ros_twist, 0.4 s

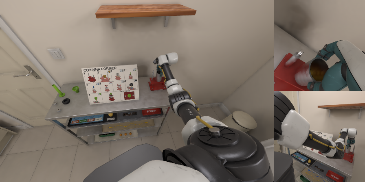R 590 -533 161, -1 0 -100, 94 -34 0, 51, tips 16 12 124, 24 78 125, 7 78 125, -10 43 56, -22 42 51. Base. Head -27 48. Camera 62 -41 698, 59 -30 -75, -45 -89 0

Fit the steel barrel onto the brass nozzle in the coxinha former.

twist: {linear: {x: 0.000, y: 0.000, z: 0.002}, angular: {x: 0.00, y: 0.00, z: 0.00}}
gripper: {position: 0.073}
thumb: {thumb_x: -0.003, thumb_y: -0.057, thumb_z: 0.000}
index: {index_x: 0.002, index_y: 0.045, index_z: -0.001}
middle: {middle_x: 0.001, middle_y: 0.044, middle_z: 0.000}
ring: {ring_x: 0.000, ring_y: -0.002, ring_z: 0.008}
little: {little_x: 0.000, little_y: -0.003, little_z: 0.003}
cmd_vel: {linear: {x: 0.000, y: 0.000}, angular: {z: 0.000}}
head: {pan: 0.00, tilt: 0.00}
